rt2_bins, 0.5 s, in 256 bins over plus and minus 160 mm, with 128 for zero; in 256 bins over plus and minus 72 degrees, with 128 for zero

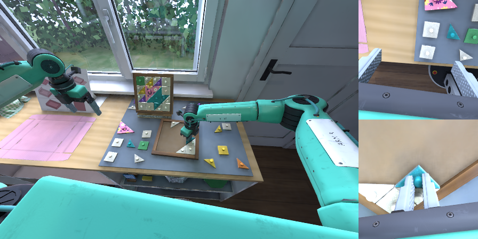R 517 15 802, 0 0 -100, 86 -50 0, 13. L 441 480 1029, 0 0 -100, 0 -100 0, 110. Base. Head 9 49. Camera 132 14 1403, 65 10 -75, 15 -99 0

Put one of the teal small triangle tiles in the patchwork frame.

0 128 127 125 128 128 128 236 128 128 128 128 128 128 0 128 128 128 128 128
